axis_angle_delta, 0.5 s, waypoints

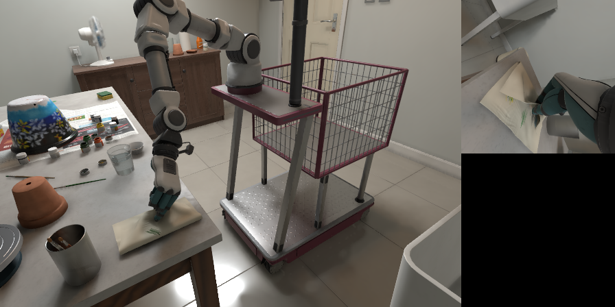R 845 380 770, 59 6 -81, -1 100 6, 0, tips 15 42 126, 17 55 127, 6 45 64, -10 42 57. Camera 904 897 1200, -41 -77 -50, -86 50 -6

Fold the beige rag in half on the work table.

position: 0.0 -3.3 -0.5; rotation: -1.00 -0.08 0.01 3.4; thumb: 0.1 1.1 -0.3; index: 0.1 -1.2 -0.4; middle: 0.0 0.0 0.0; ring: 0.0 0.0 0.0
